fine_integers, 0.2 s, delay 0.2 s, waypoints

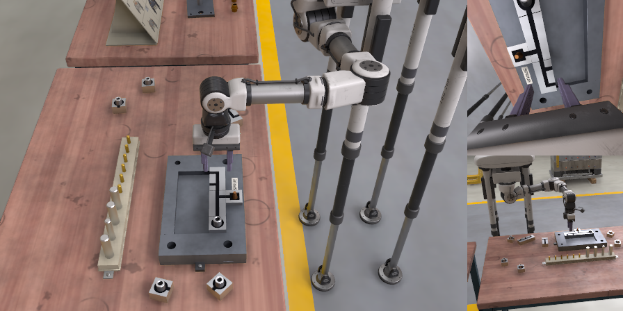R 544 398 949, 0 0 -100, 100 -5 0, 49. Base. Camera 562 1334 1895, -4 -71 -70, -100 7 -1
54422,39793,94880,22705,21683,58,4851,0,0,0

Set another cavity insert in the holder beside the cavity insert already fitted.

54416,39741,98252,22735,21590,-19,4851,-28,28,1
